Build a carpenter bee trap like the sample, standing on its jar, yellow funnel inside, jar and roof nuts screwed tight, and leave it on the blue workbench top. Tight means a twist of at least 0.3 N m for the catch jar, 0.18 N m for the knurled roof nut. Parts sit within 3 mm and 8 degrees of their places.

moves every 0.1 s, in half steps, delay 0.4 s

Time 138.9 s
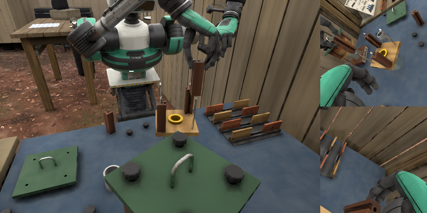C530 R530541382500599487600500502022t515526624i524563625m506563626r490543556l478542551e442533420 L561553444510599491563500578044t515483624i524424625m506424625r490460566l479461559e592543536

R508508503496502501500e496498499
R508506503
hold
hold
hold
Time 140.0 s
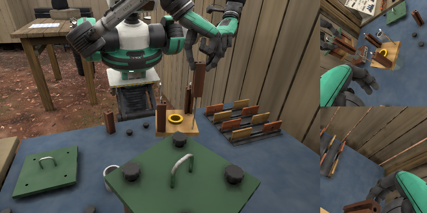C530 R531542383500599484600500501022t515526624i524563625m506563626r490543556l478542551e441533420 L561553444510599491563500578044t515483624i524424625m506424625r490460566l479461559e592543536

R498512499
R498512499
R500510500
R500498500t501510498
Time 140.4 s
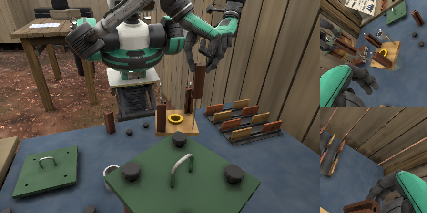C530 R532543383500599483600500500022t515526624i524563625m506563626r490543556l478542551e441534419 L561553444510599491563500578044t515483624i524424625m506424625r490460566l479461559e592543536

Rt501511498
hold
hold
hold
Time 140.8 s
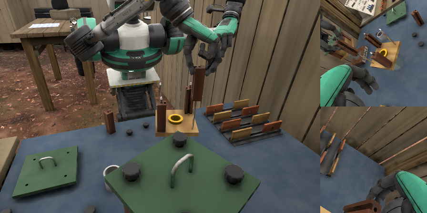C530 R531545383500599483600500500022t515526624i524563625m506563625r490543556l478542551e440536419 L561553444510599491563500578044t515483624i524424625m506424625r490460566l479461559e592543536

hold
Rt500508498
R499498502
R497498503498500499500
R497500501
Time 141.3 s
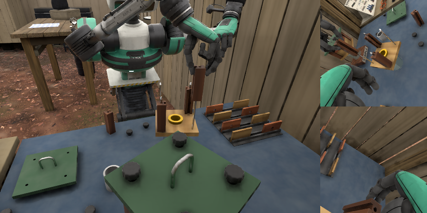C530 R531545382500599483600500500022t515526624i524563625m506564626r490543556l478542551e440535419 L561553444510599491563500578044t515483624i524424625m506424625r490460566l479461559e592543536

R500502500
R500506500
R500506500
hold
R499500502
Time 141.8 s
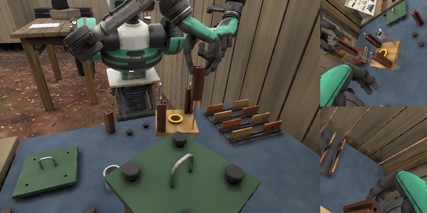C530 R531545383500598482600500500022t515526624i524563625m506564626r490543556l478542551e439536419 L561553444510599491563500578044t515483624i524424625m506424625r490460566l479461559e592543536

hold
hold
R500520500
R500542500
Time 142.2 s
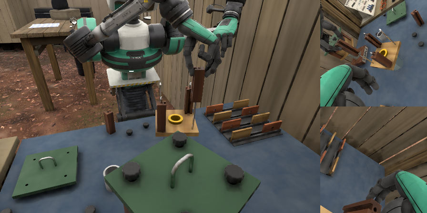C530 R531546383500598483600500500022t515526624i524563625m506564626r490543556l478542551e439536418 L561553444510599491563500578044t515483624i524424625m506424625r490460566l479461559e592543536

R500552500
R500552500
R500552500499500502500
R499552502501500503500
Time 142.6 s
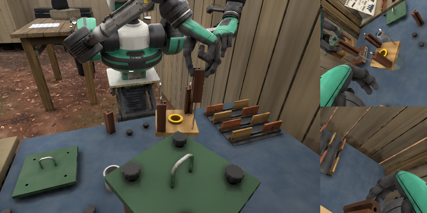C530 R531547383500598482600500500022t515526624i524563625m506564626r490543556l478542551e439538418 L561553444510599491563500578044t515483624i524424625m506424625r490460566l479461559e592543536

R499552502
R500552500
R500550500
R499542502e488518498
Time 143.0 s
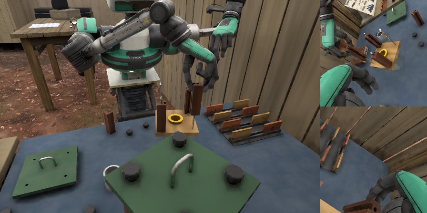C530 R531559383500598482600500500022t515526624i524563625m506564626r490543556l478542551e436545417 L561553444510599491563500578044t515483624i524424625m506424625r490460566l479461559e592543536

R497524501
R499506502
hold
Rt502509498i499497499
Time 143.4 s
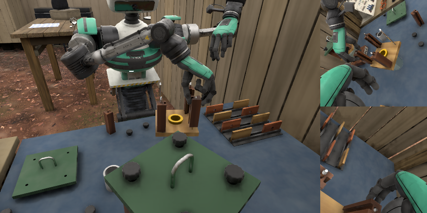C530 R531570383499599483600501500022t514526624i524563625m506564626r490543556l478542551e434551416 L561553444510599491563500578044t515483624i524424625m506424625r490460566l479461559e592543536

Rt502507499i499498499m500496499
R500500500t500502500i500499500m500499500
Rt500499500i501501500m500501500
Rt500499500m500501500
R500496500t500498500i500502500m500502500
R500474500t500498500i500503500m500503500
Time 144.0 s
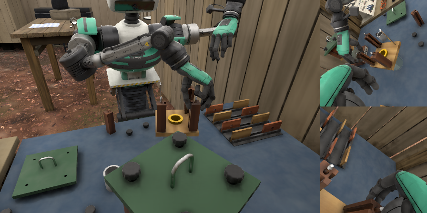C530 R531573383499599483600501500023t514525624i524563625m506564626r490543556l478542551e433552416 L561553444510599491563500578044t515483624i524424625m506424625r490460566l479461559e592543537

R497448501t500495500i500507500m500507500r500499501l500499501
R490430505500496500500t500491500i500512500m500512499r500499502l500499504
R475426511500494500500t501494500m500509499r500498506l500499503
R446440522500486500500r500499504l501499506
R420460532502478501500r500499507
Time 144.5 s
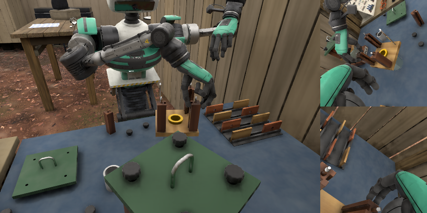C530 R531570383499599483600501500029t514523624i524566625m506567626r490543556l478542551e434551416 L561553444510599491563500578044t515483624i524424625m506424625r490460566l479461559e592543537

R404472535502474501500r500499505
R401474536502472501500r500499503l500500502e423508491
R401480538502472501500r500500501
R402484541504472501500l500499501
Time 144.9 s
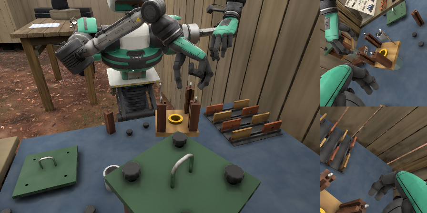C530 R523556386501599483600500508046t515516624i524577625m506577625r490541561l479540556e431546415 L561553444510599491563500578044t515483624i524424625m506424625r490460566l479461559e592543537

R402492541503472503500
R401500538503472503500
R403518537503474503500
R408536536504474501500
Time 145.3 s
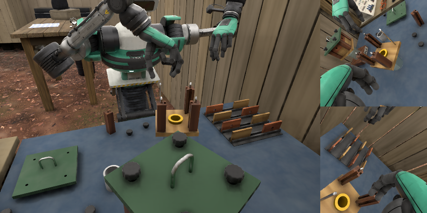C530 R503551394505599484596500527046t515516624i524577625m506577625r490540565l479540559e414549414 L561553444510599491563500578044t515483624i524424625m506424625r490460566l479461559e592543536

R417556533504476501500
R425570530501478503500
R432580526501482503500e423534540
R437584525503482503500
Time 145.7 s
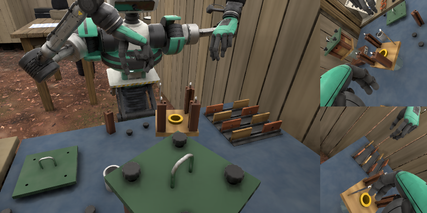C530 R483553403507599485589500546046t515516624i524577625m506577625r490540566l479539560e399554416 L561553444510599491563500578044t515483624i524424625m506424625r490460566l479461559e592543536

R439586526503482503500
R439584524502484501500
R444580521502484501500
R451574519501486503500
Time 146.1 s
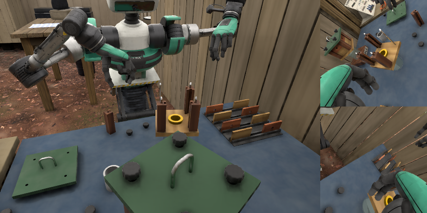C530 R467568409508599487581501558046t515516624i524577625m506577625r490540566l479539560e382563423 L561553444510599491563500578044t515483624i524424625m506424625r490460566l479461559e592543536

R468564513501490503500
R485550506
R497528501
R500510500
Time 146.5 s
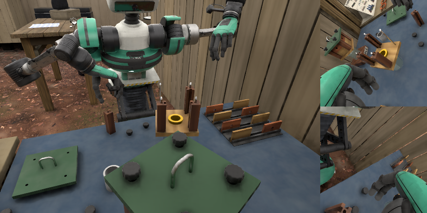C530 R455585414510599489573500568046t515516624i524577625m506577625r490540566l479539560e368567435 L561553444510599491563500578044t515483624i524424625m506424625r490460566l479461559e592544536

hold
hold
R500518500500498500500
R502536501
